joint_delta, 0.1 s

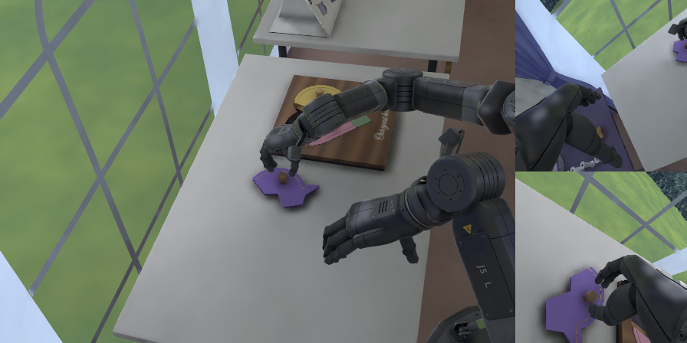R joints 69 50 -45 106 38 -102 67, 566 -332 862, 0 0 -100, 83 -56 0, 35, tips 15 22 124, 24 72 126, 6 72 126, -10 40 66, -22 39 59. L joints 127 39 -67 103 93 -98 47, 459 119 1144, 1 0 -100, -94 34 0, 96, tips 15 12 123, 21 -106 124, 4 -106 125, -13 -107 122, -28 -104 102. Torso joints 174. Base. Camera 602 637 1905, 1 -68 -73, -99 8 -9

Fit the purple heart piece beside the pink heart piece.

R487501498500493512504501t500500500i501500500m500500500r500500500l500500500 B500500500
